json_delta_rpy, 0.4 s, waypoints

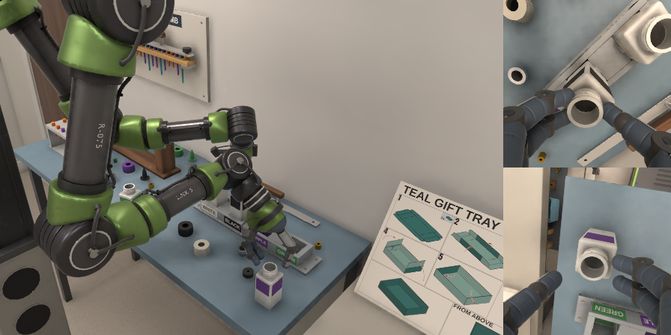R 328 -333 132, 4 -17 -98, -27 95 -17, 49, tips 0 -34 145, 12 32 147, -12 33 147. L 494 -81 141, -1 -1 -100, 74 67 -1, 24, tips 0 21 145, 12 -20 147, -12 -20 147. Base. Camera -260 -781 804, 65 57 -50, 67 -74 3

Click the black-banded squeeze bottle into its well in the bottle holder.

{"right": {"thumb": {"thumb_x": 0.0, "thumb_y": 0.8, "thumb_z": 0.7}, "index": {"index_x": 0.0, "index_y": -0.4, "index_z": -0.1}, "middle": {"middle_x": 0.0, "middle_y": 0.6, "middle_z": 0.0}}, "left": {"position": {"x": -0.8, "y": 0.2, "z": -26.1}, "rotation": {"roll": -0.1, "pitch": 0.0, "yaw": 0.0}, "grip": 0.07, "thumb": {"thumb_x": 0.0, "thumb_y": -12.7, "thumb_z": -3.9}, "index": {"index_x": 0.0, "index_y": 10.2, "index_z": -3.6}, "middle": {"middle_x": 0.0, "middle_y": 10.2, "middle_z": -3.6}}, "base": {"forward": 0.0, "left": 0.1, "turn_left": 0.0}}
